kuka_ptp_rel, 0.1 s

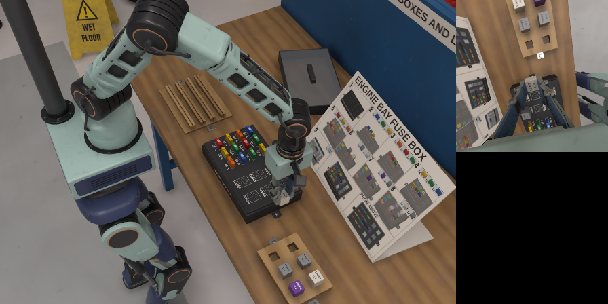R joints 66 32 27 110 -21 43 -118, 358 -321 134, 0 0 -100, -100 -1 0, 27. Torso joints 429. Base. Camera -72 -873 1156, 28 56 -78, 89 -45 -1

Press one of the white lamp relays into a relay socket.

PTP_REL {A1 -2.39, A2 0.16, A3 0.01, A4 0.17, A5 -0.17, A6 -0.31, A7 2.57}
GRIP(0.4)
